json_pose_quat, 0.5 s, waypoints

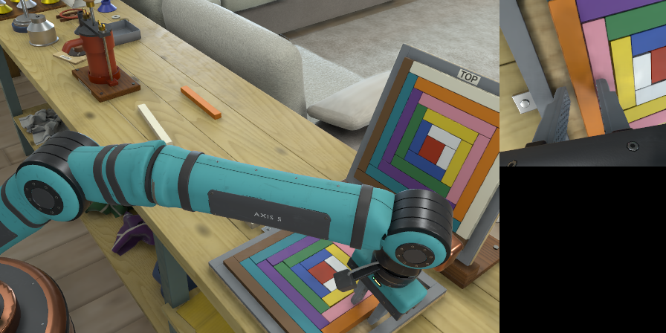R 743 -666 33, -3 24 -97, -12 96 24, 30. Base. Camera 329 -1047 719, 37 71 -60, 88 -47 -1
{"arm": {"position": [0.743, -0.666, 0.033], "rotation": [0.009, 0.064, -0.990, -0.122], "gripper": 0.030}, "base": [0.000, 0.000, 0.000]}

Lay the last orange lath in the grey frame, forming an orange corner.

{"arm": {"position": [0.742, -0.656, 0.033], "gripper": 0.037}}
